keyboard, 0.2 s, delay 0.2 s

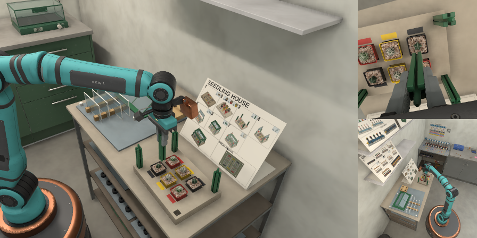R -33 674 774, 0 100 1, -61 -1 79, 20. Base. Camera 865, 2 60 80, 100 -4 0

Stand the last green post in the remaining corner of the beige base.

> d14 r2 s44 x20
